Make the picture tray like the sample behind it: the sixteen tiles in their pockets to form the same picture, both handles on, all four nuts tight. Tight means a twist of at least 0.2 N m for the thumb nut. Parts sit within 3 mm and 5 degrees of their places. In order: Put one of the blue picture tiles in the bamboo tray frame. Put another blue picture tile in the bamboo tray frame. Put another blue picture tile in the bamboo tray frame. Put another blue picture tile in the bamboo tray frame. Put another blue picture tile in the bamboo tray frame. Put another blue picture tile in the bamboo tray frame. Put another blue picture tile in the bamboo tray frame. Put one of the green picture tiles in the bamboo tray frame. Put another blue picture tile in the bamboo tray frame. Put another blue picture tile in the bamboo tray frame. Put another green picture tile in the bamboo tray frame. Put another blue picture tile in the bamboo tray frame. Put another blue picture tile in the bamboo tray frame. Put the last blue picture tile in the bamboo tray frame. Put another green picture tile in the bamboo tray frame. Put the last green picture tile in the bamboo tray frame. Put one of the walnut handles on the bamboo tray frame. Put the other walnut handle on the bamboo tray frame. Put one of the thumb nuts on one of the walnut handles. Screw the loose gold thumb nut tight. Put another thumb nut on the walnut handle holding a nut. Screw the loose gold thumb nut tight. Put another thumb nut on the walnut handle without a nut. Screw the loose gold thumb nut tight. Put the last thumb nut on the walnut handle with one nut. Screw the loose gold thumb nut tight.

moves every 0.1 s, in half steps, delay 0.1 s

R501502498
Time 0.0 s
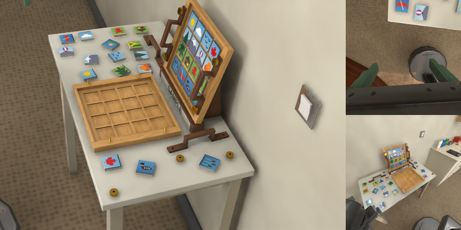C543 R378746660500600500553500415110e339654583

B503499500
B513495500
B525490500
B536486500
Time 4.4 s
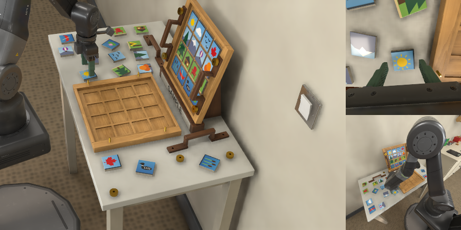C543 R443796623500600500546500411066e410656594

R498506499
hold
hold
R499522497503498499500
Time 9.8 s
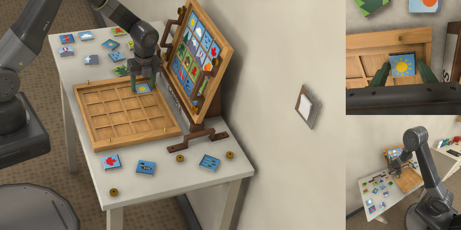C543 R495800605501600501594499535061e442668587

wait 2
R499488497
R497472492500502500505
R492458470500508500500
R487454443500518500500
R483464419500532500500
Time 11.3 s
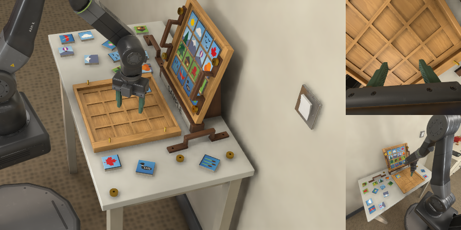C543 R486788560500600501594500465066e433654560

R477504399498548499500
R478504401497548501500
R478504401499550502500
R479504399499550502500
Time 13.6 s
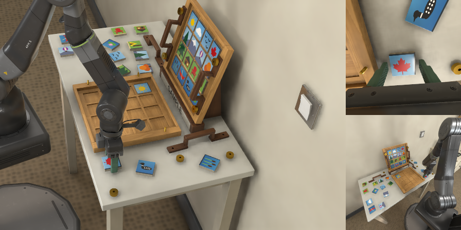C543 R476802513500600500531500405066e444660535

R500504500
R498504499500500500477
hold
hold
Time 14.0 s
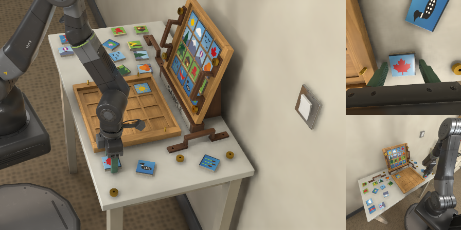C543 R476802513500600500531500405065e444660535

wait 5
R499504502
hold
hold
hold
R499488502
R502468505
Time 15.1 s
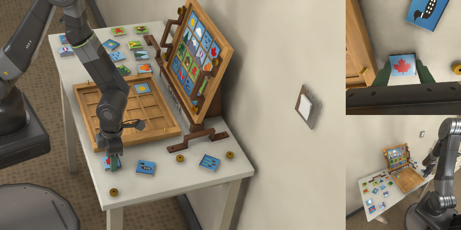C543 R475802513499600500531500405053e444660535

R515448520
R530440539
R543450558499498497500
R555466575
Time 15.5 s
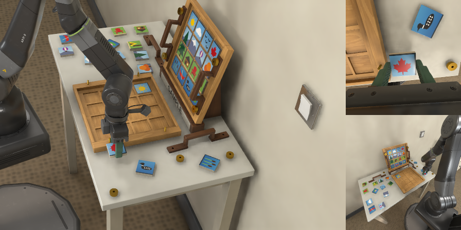C543 R480790519500600500531500405053e436654540

R561484582499498497500
R564498584499498497500
R564504584
R564506584501498498500
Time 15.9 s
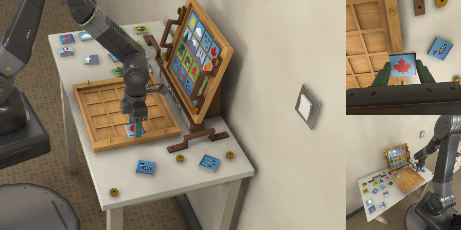C543 R494786538502600498533498406053e436655549

R564510584500498496500
R561516582500498496500
R552530569
R540544552499498497500
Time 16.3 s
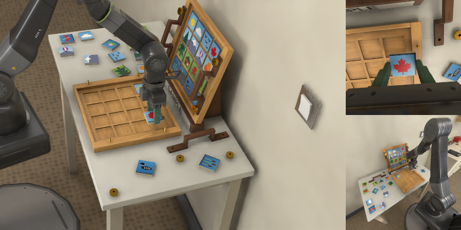C543 R508788556504600498534497406053e443660559

R522544528
R506534510
R498520499
hold
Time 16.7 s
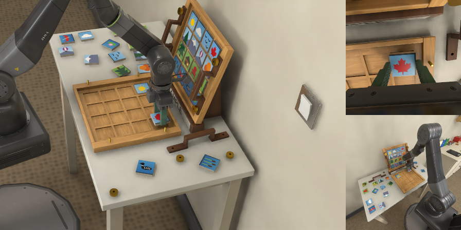C543 R512796561505600497535496406053e451666564

hold
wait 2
R498512499
R499522497
R498518499
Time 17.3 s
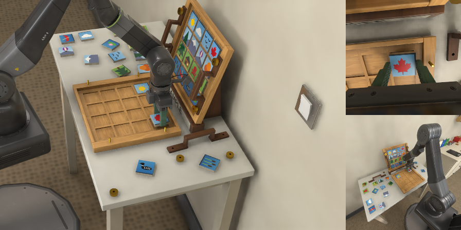C543 R512797561505600497535496406053e452667564

R495508502
R492504503
R495504502
R495506502501500503500
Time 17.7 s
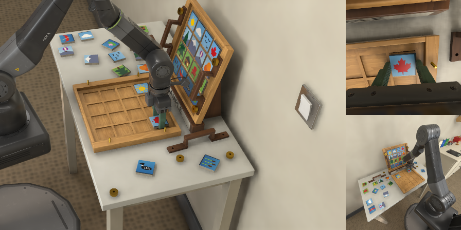C543 R511799561505600497535496406053e452667564

R497508501502500505500
R497508501504500506500
R500508500504500506514
R500506500503500504508
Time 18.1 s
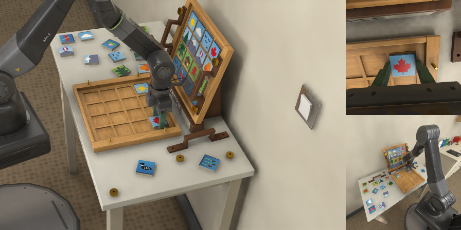C543 R511800561502600499535498406053e453668564

hold
hold
hold
hold
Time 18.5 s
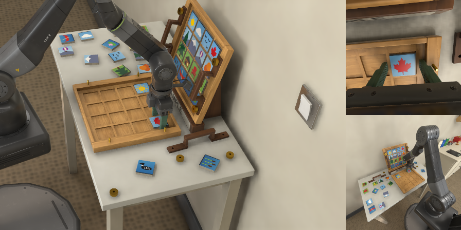C543 R511800561500600500535500406062e454669564

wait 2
R496488503
R490474511500500500505
R469472532500504500500
R451476557500508500500
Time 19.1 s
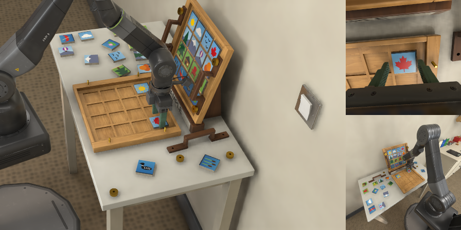C543 R511797562500600500535500406061e452667564

R440484576500514500500
R438494584500520500500
R443500588500522500500
R446504590500522500500
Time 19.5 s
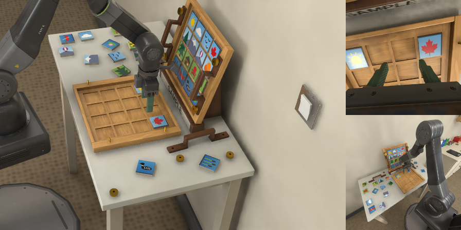C543 R498792578501600500525499403066e442661571

R450504591502522501500
R454504593502524501500
R457504595502524501500
R461504597502522501500
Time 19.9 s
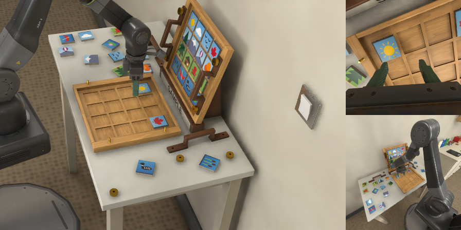C543 R487792598501600499507499400066e434660581

R464504596502522501500
R465504598500524500500
R466504599500524500500
R467504597502522501500
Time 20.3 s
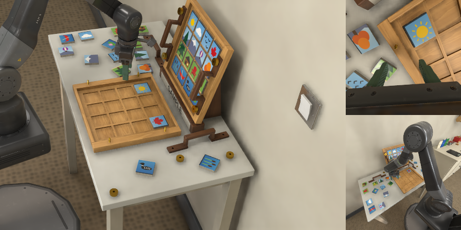C543 R479792620500600499489499401066e429662592

R469502598502522501500
R469502598502522501500
R467504597502522501500
R467504597502524501500
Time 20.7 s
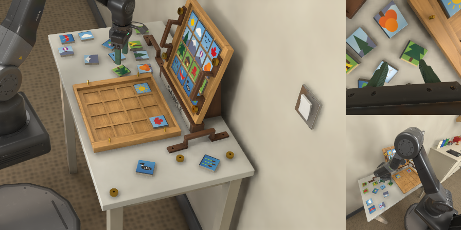C543 R472792642500600499472499404066e424666602

R466504599500524500500
R464506596500522500500
R466510586503520499500
R471512570503520499500
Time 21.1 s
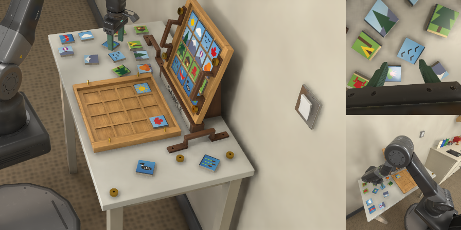C543 R464793664500600499455499411066e419672613

R480520542502514501500
R492526516502506501500
R498518504
hold
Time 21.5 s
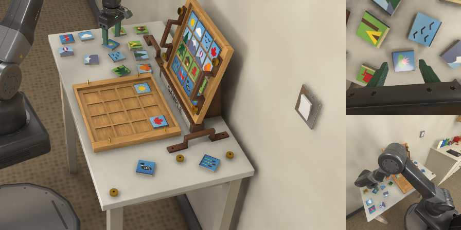C543 R460796675500600500446500416066e417677619

R499504497500500500500
hold
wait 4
R500502496
hold
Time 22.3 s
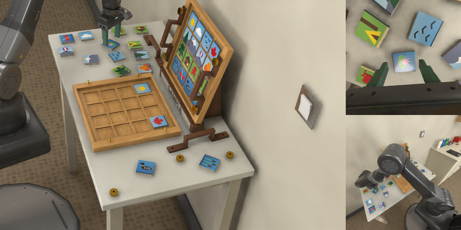C543 R460797675500600500446500416066e417678620

R501502498
hold
hold
R496518500
R493534501
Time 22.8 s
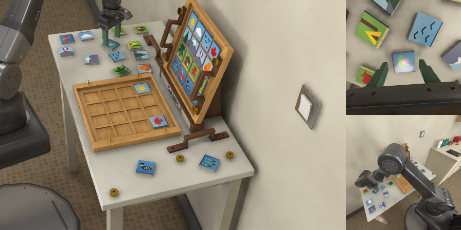C543 R460797675500600500446500416066e417678619

R496530500500498500500
R498516499
hold
hold
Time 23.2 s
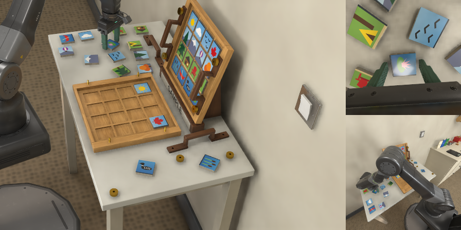C543 R459802675500600500446500416066e418680622

R500502500500500500477
hold
R499504497
hold
hold
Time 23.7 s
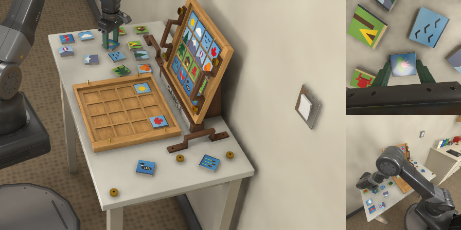C543 R459802675500600500446500416053e418680622

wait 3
R500486496
R499468488500498500500
R502454459500490500500
R506454427500478500500
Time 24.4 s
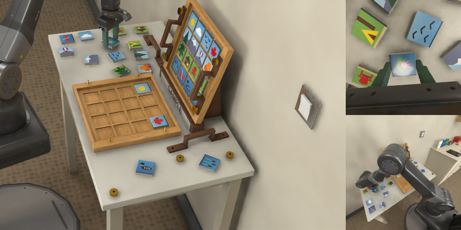C543 R459797673500600500448500415053e417678620

R507468406500462500500
R507486392498448499500
R506496390498442499500
R506500390498440499500
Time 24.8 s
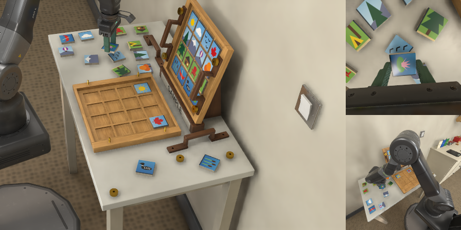C543 R461791652500600500478500402053e417666607

R507502388498438499500
R507502388498438499500
R507504391496438498500
R507504391496438498500
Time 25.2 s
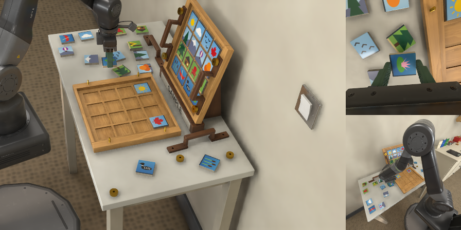C543 R462790627501600500525499403053e418659594

R507502388498438499500
R507502388498440499500
R507504391496440498500
R507504391496438498500
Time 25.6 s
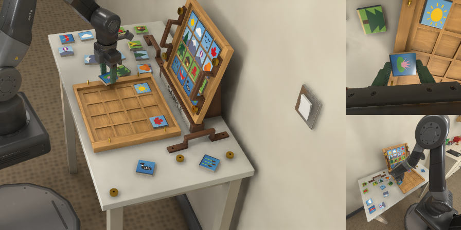C543 R464790602502600499566498425053e419654583

R507502391496438498500
R507504391496438500500
R507504391496438500500
R508504389496438498500
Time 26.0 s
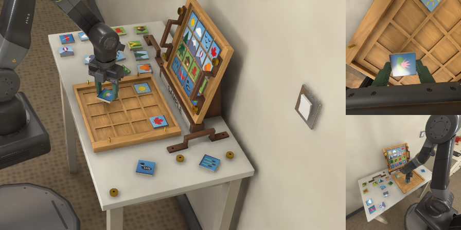C543 R466790578503600499593497465053e421651571

R508504389495438497500
R507506391494440499500
R507512401496442500500
R507518415496448500500
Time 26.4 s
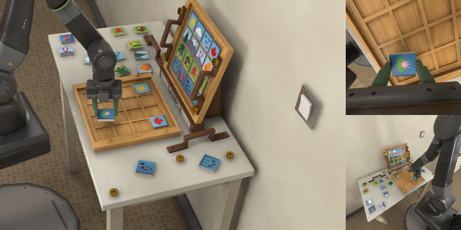C543 R467791554504600498599496511053e424650560

R505526447496464500500
R503530479498480499500
R503520495498490499500
R501508498
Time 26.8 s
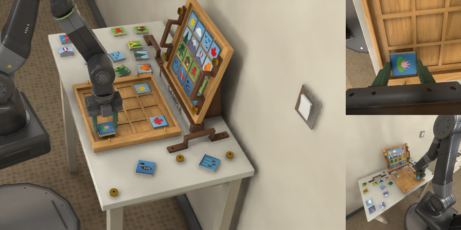C543 R468796544505600498594496534053e430652555

hold
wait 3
R501504503
hold
hold
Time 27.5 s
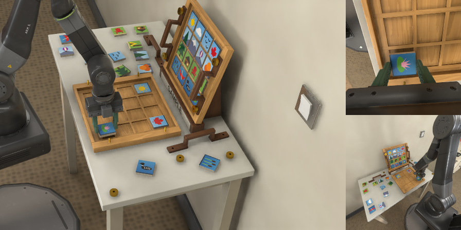C543 R468796544505600497594496535053e431652555

hold
R497514501
R497522501
R497518501
R495510502
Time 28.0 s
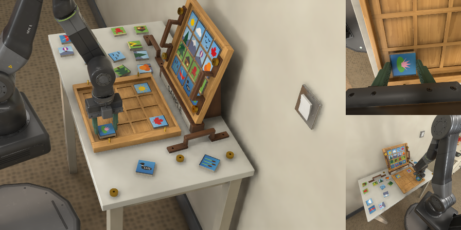C543 R468798544505600497594496535053e433654556

R494506504
R494506504
R495506502501500503500
R497508501504500506500
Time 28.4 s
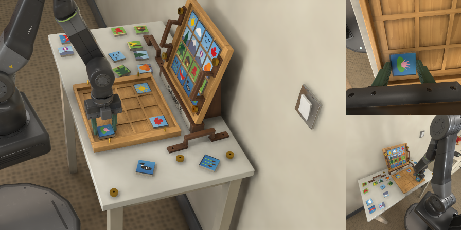C543 R467799545505600497594496535053e434654557

R500508500504500506500
R500508500502500505514
R501506498501500503508
hold
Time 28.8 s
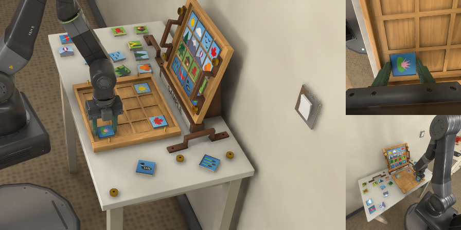C543 R467800545501600499594499535053e436655556

hold
hold
hold
hold
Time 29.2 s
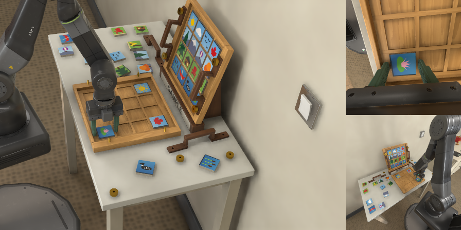C543 R467800545501600499594499535061e436655556

hold
R500486500
R508468497500500500505
R534458489500496500500
R564456482500490500500
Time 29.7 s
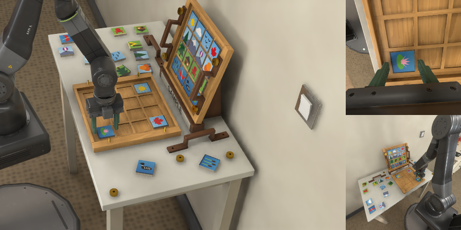C543 R468796545501600499594499535061e432653555

R587468475500482500500
R600486472500476500500
R604498472500474500500
R603502469500472500500
